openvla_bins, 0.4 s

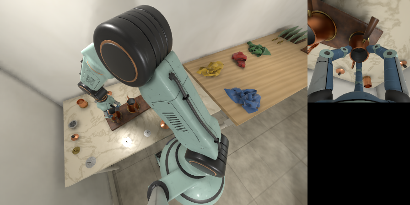R -262 55 651, 1 52 85, -89 40 -24, 42, tips 0 -27 146, 25 15 146, -26 15 146. Base. Camera 701, 0 -51 -86

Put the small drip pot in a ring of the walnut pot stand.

128 135 138 128 131 133 48 128 128 128 128 128 128 128 128 128 128 128 128
